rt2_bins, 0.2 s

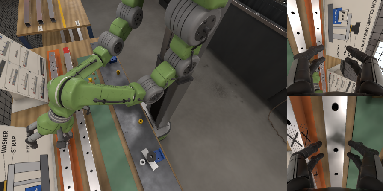R 519 54 21, 0 0 -100, -100 0 0, 67, tips 19 -41 146, 18 41 147, -18 41 147, -18 -41 146. L 590 254 249, 57 0 -82, 82 0 57, 56, tips 18 36 147, 18 -36 147, -18 -36 147, -18 36 147. Base. Camera 381 500 752, -29 -48 -83, -91 40 8

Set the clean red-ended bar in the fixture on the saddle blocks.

0 127 129 127 128 128 128 145 127 134 128 128 122 128 128 122 128 128 134 128 128 128 128 128 128 128 142 128 128 128 128 128 128 128 128 128 128 128 128 128 128 128
